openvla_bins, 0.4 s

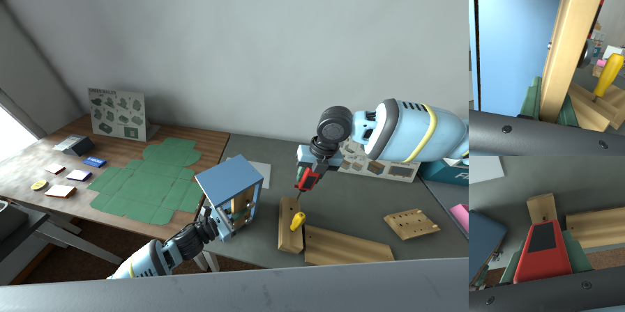R 243 75 520, 1 73 69, 98 13 -14, 42. L 37 179 554, 83 -39 40, 56 58 -59, 16. Base. Head -3 45. Camera 1423, 0 -71 -70

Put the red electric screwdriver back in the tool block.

119 148 128 131 126 128 74 128 128 128 128 128 128 0 128 128 128 128 128
